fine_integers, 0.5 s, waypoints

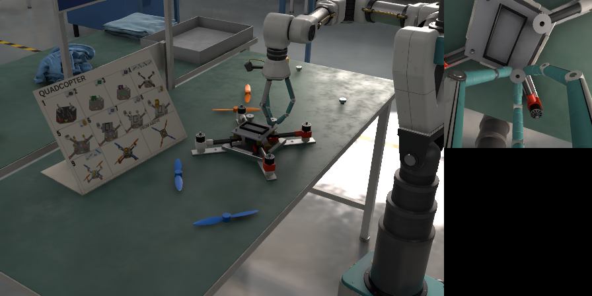R 419 142 92, 0 0 -100, 10 -100 0, 18, tips 0 -16 199, 14 7 199, -12 6 199. Base. Camera -512 1300 817, 62 -62 -49, -71 -71 0
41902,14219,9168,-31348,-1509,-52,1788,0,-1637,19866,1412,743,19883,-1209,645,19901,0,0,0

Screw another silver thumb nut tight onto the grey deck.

41947,14184,8714,-31345,-1494,-66,350,0,55,19283,-342,-576,19083,602,-769,19016,-3,-29,-1
